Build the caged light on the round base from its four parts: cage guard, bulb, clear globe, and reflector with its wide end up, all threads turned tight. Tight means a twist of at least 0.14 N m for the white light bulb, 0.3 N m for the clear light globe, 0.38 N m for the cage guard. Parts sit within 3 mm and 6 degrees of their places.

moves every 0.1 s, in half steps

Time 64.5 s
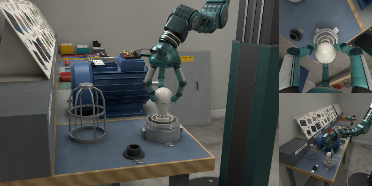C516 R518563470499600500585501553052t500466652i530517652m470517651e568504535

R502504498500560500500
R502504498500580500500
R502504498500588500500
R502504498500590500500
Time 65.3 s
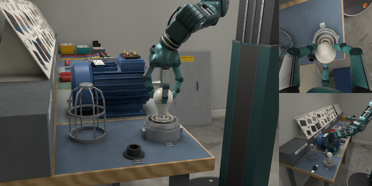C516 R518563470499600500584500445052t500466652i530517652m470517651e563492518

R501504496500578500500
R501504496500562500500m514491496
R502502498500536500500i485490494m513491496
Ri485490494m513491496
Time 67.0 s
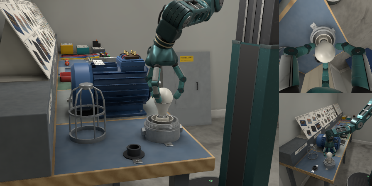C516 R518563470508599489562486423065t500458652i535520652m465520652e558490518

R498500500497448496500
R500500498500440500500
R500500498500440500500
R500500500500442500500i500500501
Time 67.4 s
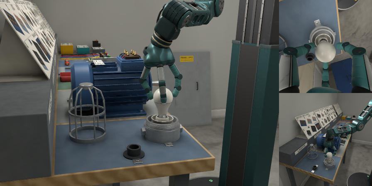C516 R518563470514599492587484453067t500458652i536521652m464521652e560494522

R500500498500446500500
R500500500500466500500
hold
hold
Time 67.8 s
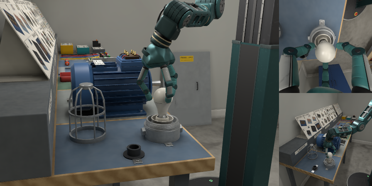C516 R518563470516599496596484476067t500458652i536521653m464521652e560495523

hold
Rt500505501i495497500m504498501
R500500500500504500500t500510501i490494500m509495501
R500500500500508500500t500502500i496498499m503498500
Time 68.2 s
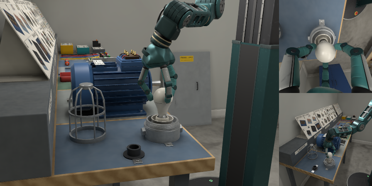C516 R518563470516599496595484474057t500463653i532518653m468518653e560495523

R500500500500512500500t500505499i492495498m508496498
R500500500498528500500t500509497i488493496m511494496
R500500500498548500500t500510497i487492496m512493496
R500500500500576500500
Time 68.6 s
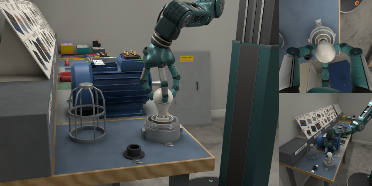C516 R518563470514599492589484457055t500464652i531518652m470518652e560495522

R502500502500600500500
R502500502500612500500
R502500500500614500500
R502500500500614500500
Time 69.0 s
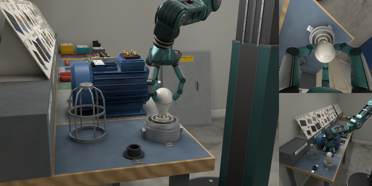C516 R518563470503599484526483405055t500464652i530517652m470517652e556489517

R502500500500614500500
R502500500500616498500
R502500500500614498500
R502500500498614498500
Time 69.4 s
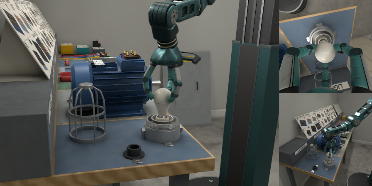C516 R518563470491599486449483416054t500464652i530517652m470518652e551484515

R504500497498614500500
R504500497500614500500
R502500498500614498500
R502500498498614498500i490493496m511493496
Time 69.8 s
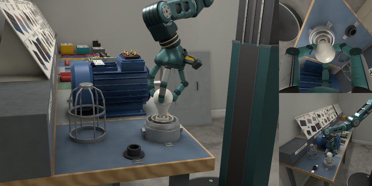C516 R518563470483599497404483479054t500464652i530517652m469518652e550486518

R502500498498614500500
R502500498498614500500i490493496m511492496
R500500498498614500500i490493496m511492496
R500500498498614500500i490493496m511492496
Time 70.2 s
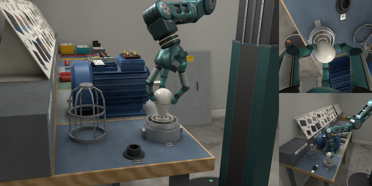C516 R518563470486598510419482555054t500464652i530517652m469518652e553492524

R500500498498616500500i490493496m511492496
R500500498498616500500i490493496m511492496
R500500498498614500500i490492496m511492496
R500500498498614500500i489492496m511492496
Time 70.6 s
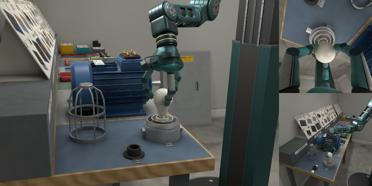C516 R518563470498599517484483597054t500464652i530517652m469518652e557497529

R500500498498610502500i489492497m511492497
R500500498498592502500i489492497m511492497
R500498498500566502500i489492496m510492496
R500498498500536502500i489492496m510492496
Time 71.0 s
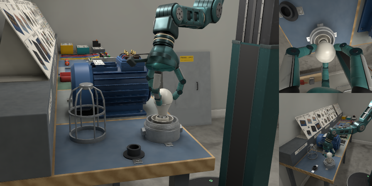C516 R518563470507599515541484590054t500464652i530518652m470518652e560499530

Ri489492496m510492496
R500498498500502502500i489492496m510492496
Ri489492496m510492497
Rt500506498i492494497m508494497
R500498498500496500500t500502499i497498499m503498499
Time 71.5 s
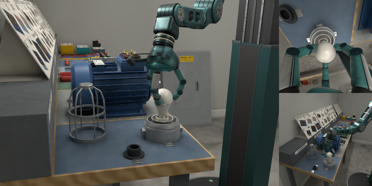C516 R518563470507599515543484589055t500464652i531518652m470518652e561499530

R500498498500494500500t500499500i501500500m499500500
R500500498500492502500t500499500m499501500
R500500500502488502500t500498500i501500500m498501500
R500500500502472500500t500497500i501501500m498501500
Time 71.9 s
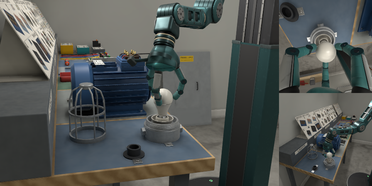C516 R518563470506599515537484591059t500463652i533519653m468519652e561499530

R500500500502452500500t500496500i502501500m497502500
R500502502500422500500i502501500
R502502502500400500500i503501500m497502500
R502500502500388500500t500499501
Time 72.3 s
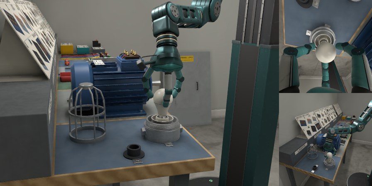C516 R518563470496599516481483597065t500459652i536521653m465520652e558498529

R502498502502386500500t500499501
R500500502502386500500
R500500500500386500500t500499500
R500500500500384498500
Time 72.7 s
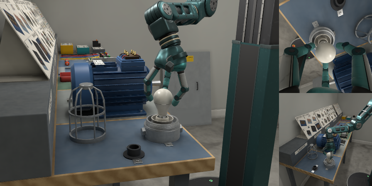C516 R518564470485598509417483552067t500458653i536521653m464521652e554494525

R500500502502386500500
R500498502502386500500
R500498502502386500500
R500498502502386500500
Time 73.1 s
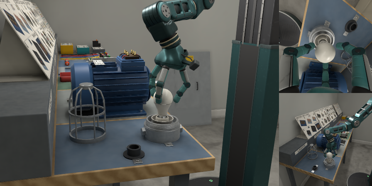C516 R518563470483598496405482475068t500458653i536521653m464521652e550487519

R498500502502386500500
R498500502502386500500
R500500500502386500500
R500500500500386500500
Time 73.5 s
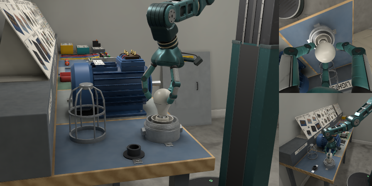C516 R518563470491599485452483414068t500458653i536521653m464521652e551484515

R500498500500386500500
R500500500502386500500
R498500498502386502500
R498500500502384502500
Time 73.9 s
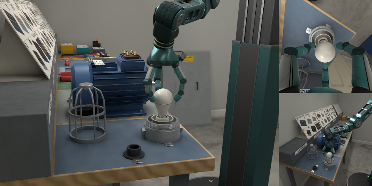C516 R518563470505599484530483406068t500458653i536521653m464521652e554487516

R500500500500386502500
R500500500500386500500
R500500500500390500500
R498500498500408502500
